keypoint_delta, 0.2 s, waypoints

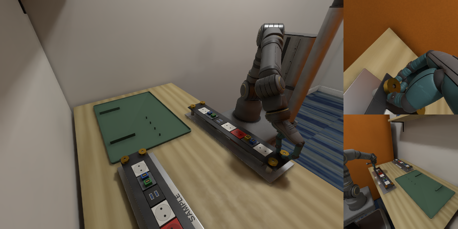R 342 391 352, 0 100 0, 42 0 -91, 13, tips 12 25 104, 16 54 106, 3 47 103. Base. Camera 453, -2 55 83, 100 3 0

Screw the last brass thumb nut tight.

R504500501507500490493500513t512536479i501471485m500492496 B500500500
